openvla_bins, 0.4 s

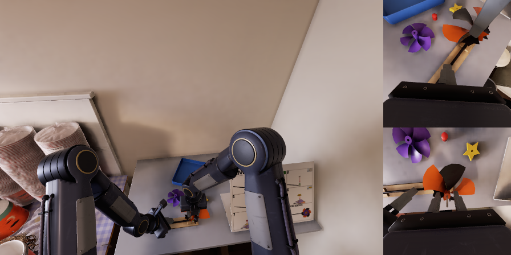R 7 400 674, 0 82 57, 99 -7 10, 32. L -101 448 691, 44 46 77, 64 44 -63, 0. Base. Camera 794, 0 -82 -57

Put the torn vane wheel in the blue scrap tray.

128 128 128 128 128 128 0 128 128 128 128 128 128 0 128 128 128
